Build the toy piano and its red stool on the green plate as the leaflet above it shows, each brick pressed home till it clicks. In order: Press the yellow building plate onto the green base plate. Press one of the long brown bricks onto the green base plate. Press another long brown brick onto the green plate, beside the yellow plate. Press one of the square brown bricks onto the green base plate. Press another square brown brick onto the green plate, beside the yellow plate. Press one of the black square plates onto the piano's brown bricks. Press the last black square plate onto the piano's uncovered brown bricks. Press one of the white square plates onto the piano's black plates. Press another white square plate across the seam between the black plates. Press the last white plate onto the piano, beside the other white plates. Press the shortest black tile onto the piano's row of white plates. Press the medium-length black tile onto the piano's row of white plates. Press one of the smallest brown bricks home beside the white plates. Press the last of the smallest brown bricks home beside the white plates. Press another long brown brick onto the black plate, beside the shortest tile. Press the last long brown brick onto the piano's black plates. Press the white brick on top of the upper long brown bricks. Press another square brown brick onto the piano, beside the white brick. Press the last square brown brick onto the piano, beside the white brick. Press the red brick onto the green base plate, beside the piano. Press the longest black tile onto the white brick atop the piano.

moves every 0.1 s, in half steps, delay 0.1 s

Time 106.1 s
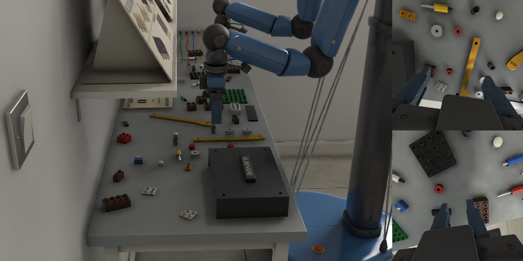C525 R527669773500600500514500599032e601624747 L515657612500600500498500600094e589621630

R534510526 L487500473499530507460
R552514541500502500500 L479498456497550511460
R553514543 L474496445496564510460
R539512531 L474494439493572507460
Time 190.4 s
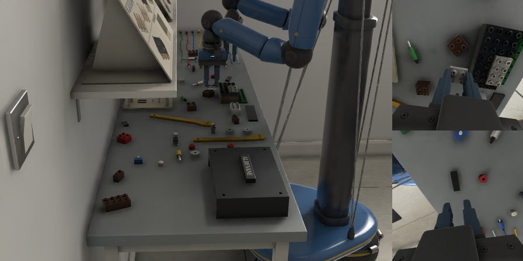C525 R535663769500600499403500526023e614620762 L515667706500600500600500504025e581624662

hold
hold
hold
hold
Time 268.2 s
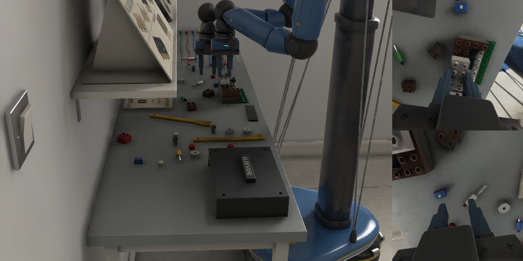C525 R512669745500600500400500493039e591616758 L527661712500600500600500507025e583615657

hold
hold
L500510500
L500518500
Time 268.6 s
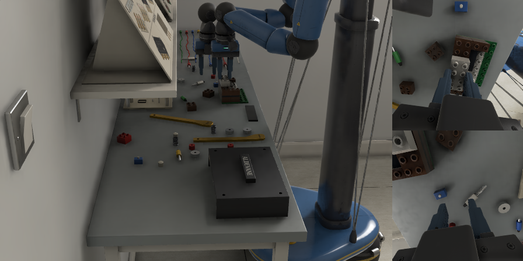C525 R512669744500600500400500493039e591616758 L527663712500600500600500507025e583615657

L500526500
R497500500 L500532500
L500530500
hold
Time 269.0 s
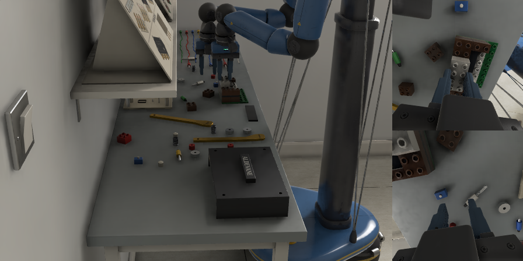C525 R513669744500600500400500493039e591616758 L527664712500600500600500507025e583615657

hold
L500514500500500500510
L500502500500500500507
L500500500
hold
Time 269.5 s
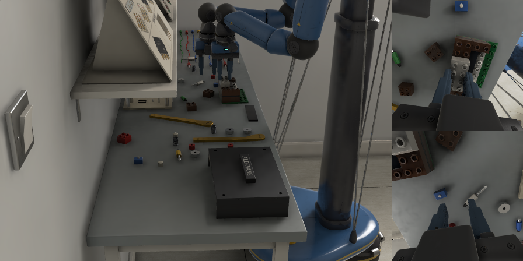C525 R512670744500600500400500493039e591616758 L527664712500600500600500507025e583616657

hold
hold
hold
L501498499
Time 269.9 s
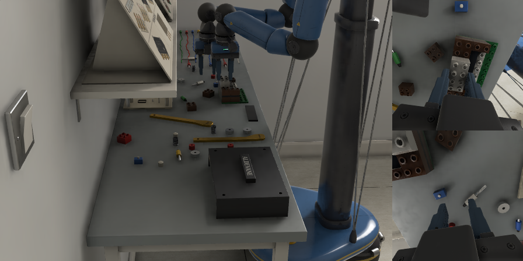C525 R512669744500600500400500493039e591616758 L527664712500600500600500507032e583616657

L503488489
R500500497 L507480473501500504500
R497500483 L517486441503500511500
R490500462500498500500 L528498408504500516507
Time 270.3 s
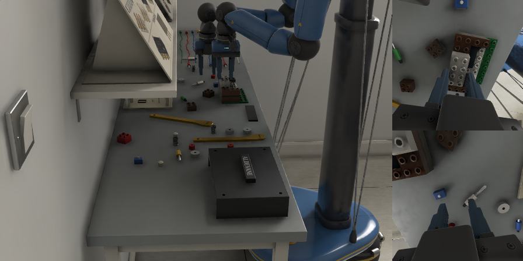C525 R512669744500600500400500493039e591616758 L527661710499600501600501507032e585616655

R482500428500496500500 L533512389507500518500
R477500399500496500500 L533524383507500518500
R471502385500494500500 L531532389506500517500
R470504381499494499500 L528532400506500514500
